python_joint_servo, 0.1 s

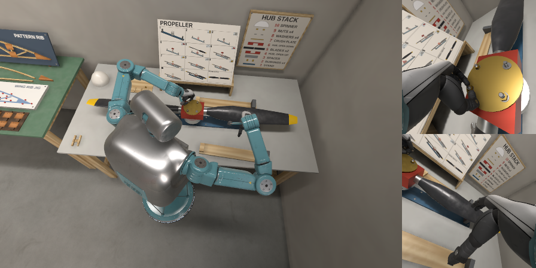R joints 76 69 -38 126 79 -90 35, 450 -289 293, 0 0 -100, 97 26 0, 96, tips 15 -22 118, 21 115 118, 4 117 120. L joints 108 40 -103 123 56 -70 79, 488 107 168, 0 0 -100, -98 22 0, 9, tips 19 -30 106, 18 -63 108, 6 -45 63. Torso joints 275. Base. Camera -155 -367 1199, 42 23 -88, 55 -83 4
right.servo_j([1.333, 1.207, -0.670, 2.201, 1.377, -1.564, 0.619])
right.gripper.move(0.096)
right.move_thumb(0.015, -0.022, 0.118)
right.move_index(0.021, 0.115, 0.118)
right.move_middle(0.004, 0.117, 0.120)
left.servo_j([1.891, 0.694, -1.797, 2.141, 0.976, -1.218, 1.378])
left.gripper.move(0.009)
left.move_thumb(0.019, -0.030, 0.106)
left.move_index(0.018, -0.063, 0.108)
left.move_middle(0.006, -0.045, 0.063)
torso.move(0.275)
base.move(0.000, 0.000, 0.000)

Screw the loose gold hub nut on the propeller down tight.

right.servo_j([1.327, 1.208, -0.673, 2.200, 1.372, -1.559, 0.618])
right.move_thumb(0.015, -0.023, 0.118)
left.servo_j([1.874, 0.546, -1.777, 2.099, 0.989, -1.533, 1.808])
left.gripper.move(0.008)
left.move_thumb(0.019, -0.032, 0.106)
left.move_index(0.017, -0.064, 0.109)
left.move_middle(0.007, -0.045, 0.063)
torso.move(0.277)
